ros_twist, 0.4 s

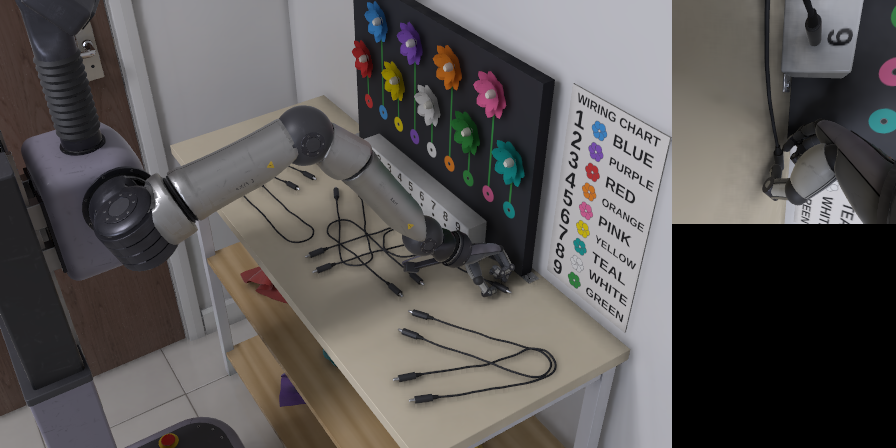R 646 -313 4, 24 -59 -77, 95 32 5, 13, tips 14 22 91, 14 57 92, 5 36 62, -9 34 55. Base. Camera -104 -1130 1013, 36 70 -62, 87 -50 -6

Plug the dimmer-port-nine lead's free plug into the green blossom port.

twist: {linear: {x: -0.001, y: 0.001, z: -0.007}, angular: {x: 0.00, y: 0.00, z: 0.00}}
gripper: {position: 0.013}
thumb: {thumb_x: 0.000, thumb_y: 0.000, thumb_z: 0.000}
index: {index_x: 0.000, index_y: 0.000, index_z: 0.000}
middle: {middle_x: 0.000, middle_y: 0.000, middle_z: 0.000}
ring: {ring_x: 0.000, ring_y: 0.000, ring_z: 0.000}
cmd_vel: {linear: {x: 0.000, y: 0.000}, angular: {z: 0.000}}
